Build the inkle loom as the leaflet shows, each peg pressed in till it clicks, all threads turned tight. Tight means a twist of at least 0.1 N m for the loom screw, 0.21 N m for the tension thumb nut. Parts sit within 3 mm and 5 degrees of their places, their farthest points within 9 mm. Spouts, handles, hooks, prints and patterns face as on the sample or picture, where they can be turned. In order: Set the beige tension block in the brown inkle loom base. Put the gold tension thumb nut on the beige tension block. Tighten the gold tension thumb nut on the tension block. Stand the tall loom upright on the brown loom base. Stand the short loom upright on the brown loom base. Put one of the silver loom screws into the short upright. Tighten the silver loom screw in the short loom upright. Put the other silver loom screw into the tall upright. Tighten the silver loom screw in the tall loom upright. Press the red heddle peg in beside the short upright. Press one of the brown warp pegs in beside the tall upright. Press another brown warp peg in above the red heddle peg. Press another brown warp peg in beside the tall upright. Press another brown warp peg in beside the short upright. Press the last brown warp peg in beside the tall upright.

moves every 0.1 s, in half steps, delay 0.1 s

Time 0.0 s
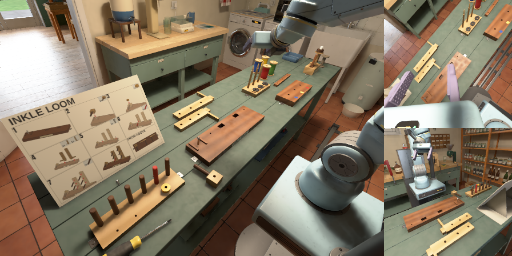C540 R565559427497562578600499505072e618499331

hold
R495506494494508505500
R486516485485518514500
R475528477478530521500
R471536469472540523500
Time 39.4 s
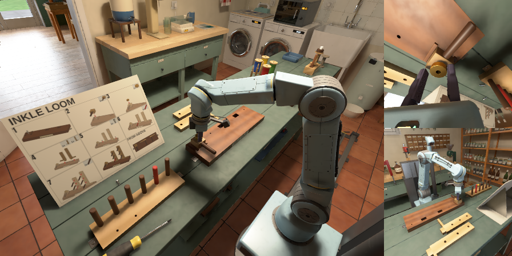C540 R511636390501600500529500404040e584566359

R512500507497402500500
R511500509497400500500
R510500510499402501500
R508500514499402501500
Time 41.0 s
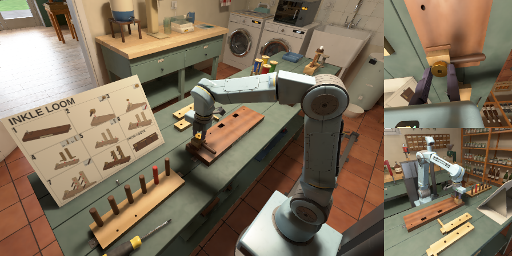C540 R512636391501600500564499423030e585566360

R487500495503600500500
R487500498503600500500
R487500501503600500500
R487500504503602500500
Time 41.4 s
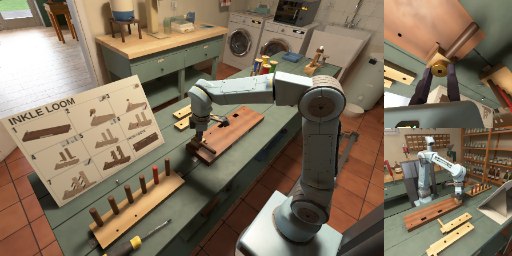C540 R510636390501600499495499400030e582567359

R489500505503602500500
R488500508504602499500
R490500510504606499500
R493500512504606499500
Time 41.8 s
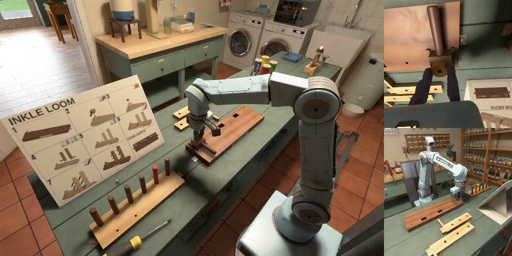C540 R507637392500600499427500432030e579568358

R494500514503606497500
R497500514503608497500
R500500514503608497500
R502500514501608499500
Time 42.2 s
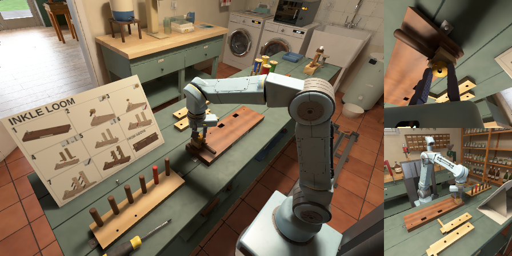C540 R506637394500600500400500506030e576568357

R505500514501606499500
R508500514503608497500
R511500512503608497500
R511500509501608499500
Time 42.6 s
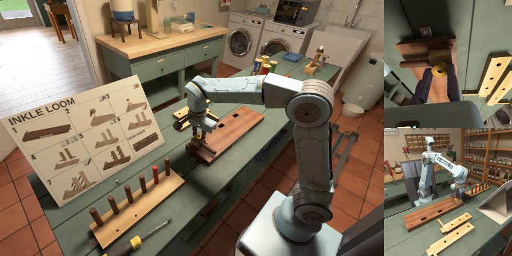C540 R507637397500600500435500576030e575569355

R514500506501608499500
R514500503501608499500
R514500500501604499500
R513500499501592499500
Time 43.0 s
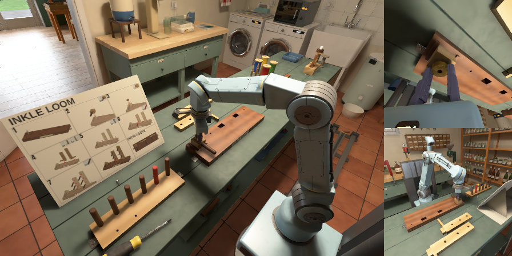C540 R510637398500600499508501600030e575568353

R510500499501570499500
R507500499501544499500
R503500500501520499500
hold
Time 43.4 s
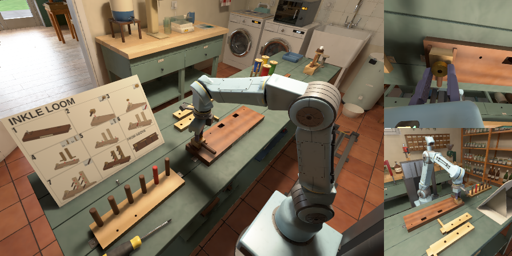C540 R511637398500600499544501590030e576568351

hold
R494500503501458499510
R489500505500414500500
R484502504500396500500
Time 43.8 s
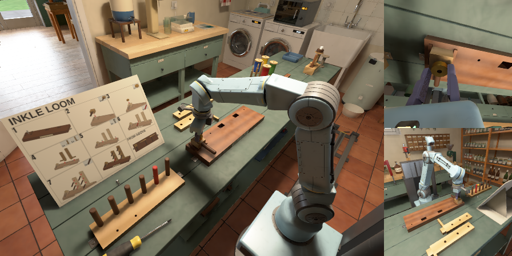C540 R510637398501600499514501599040e575568353

R486502502500394500500
R484500498499394501500
R486498494497394500500
R488500490499394499500
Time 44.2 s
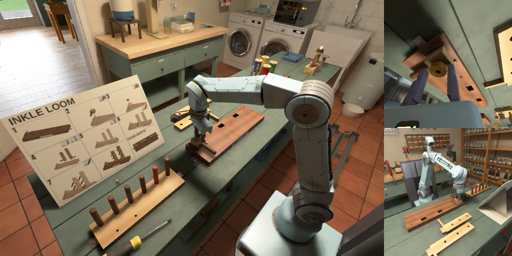C540 R507637398501600500439501580040e575569356

R489500488499392501500
R492500486499394501500
R496500484499394501500
R498500483497394500500
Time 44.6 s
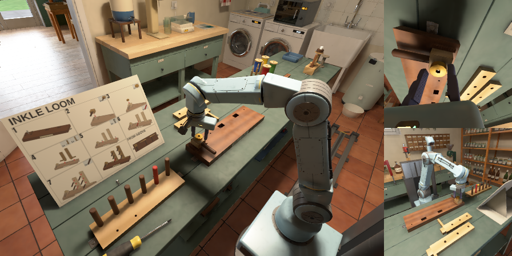C540 R505637395500600500401500511040e576569357

R502498484499394499500
R506500483500392500500
R510500485499392501500
R512500486497392500500
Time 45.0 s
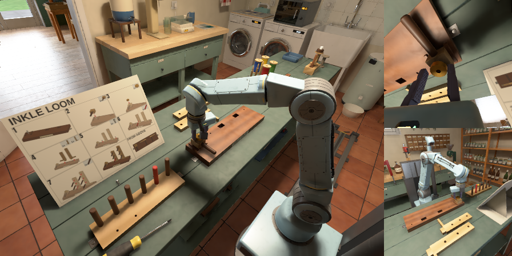C540 R506637391501600500423500436040e579568358

R513500491497394500500
R514500492499396501500
R516500496499398501500
R516498499500400500500
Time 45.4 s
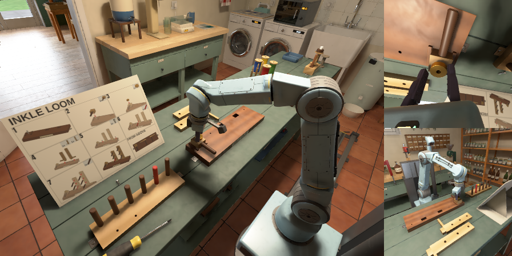C540 R509637390500600500490500400040e582567359

R516500502499400499500
R514500503497404500500
R512500507499402501500
R512498510499402501500
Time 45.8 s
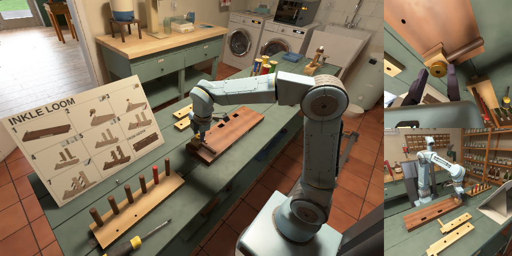C540 R512637391501600500560500420040e585566360

R511500512497402500500
R507500513497404500500
R502500514499402501500
R501500516499402501500
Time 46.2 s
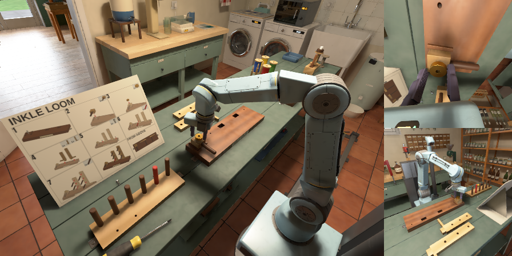C540 R514636393501600500598499481040e587566362

R498500513500418500500
R496500507500444500460
R497500500500494500500
R499500493500552500500
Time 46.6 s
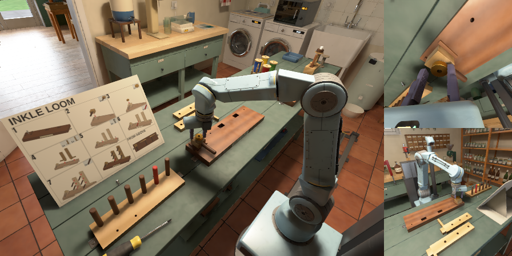C540 R514636395501600500598499520033e586567364

R498500489500588500500
R496500487501598499500
R495500489503600500500
R493500490503600500500
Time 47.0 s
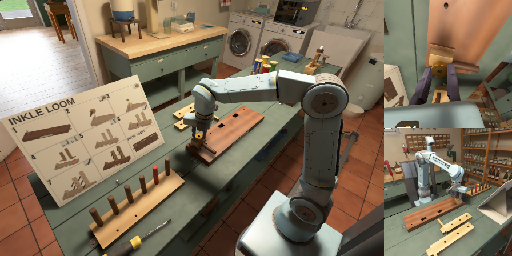C540 R513637392501600500588499453030e586566361

R492500491501600499500
R490500493503600500500
R487500495503598500500
R487500498503598500500
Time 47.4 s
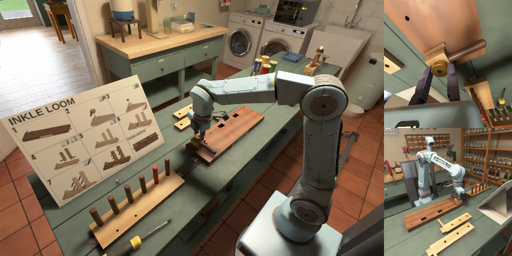C540 R511637391501600500534499406030e584566359

R486500500503602500500
R486502502503602500500
R489502505503602500500
R488502508504602499500
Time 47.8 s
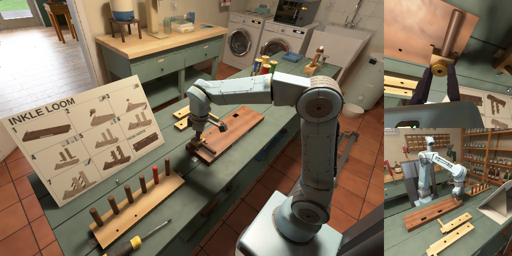C540 R508637391500600499459499409030e581567359

R490502510503602497500
R491502511503606497500
R494502514504608499500
R497502514504608499500
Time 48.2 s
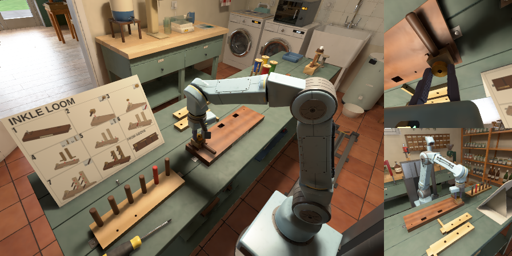C540 R506637393500600500406500465030e578568358

R500502514501606499500
R502502514501608499500
R505500514501606499500
R507502513501608499500
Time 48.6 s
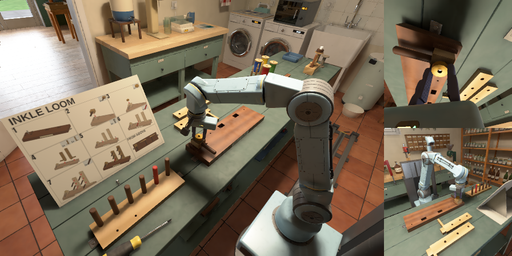C540 R506637396500600500409500542030e576569356

R510502510501608499500
R511502509503608497500
R512502507503606497500
R514502503501606499500
